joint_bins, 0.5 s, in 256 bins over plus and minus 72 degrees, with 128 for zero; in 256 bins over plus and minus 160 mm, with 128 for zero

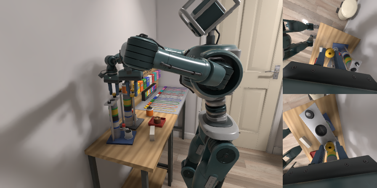R joints 106 13 -114 63 -67 79 -29, 572 -88 300, 1 -1 -100, 96 -28 1, 39. L joints 112 35 -99 110 109 -88 159, 400 110 362, -1 0 -100, 100 -7 -1, 27. Torso joints 483. Base. Camera 209 846 608, 18 -93 -31, -98 -18 -5

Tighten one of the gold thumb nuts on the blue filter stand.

124 129 135 127 121 132 28 90 128 128 128 128 128 128 128 42 128 128 128 128
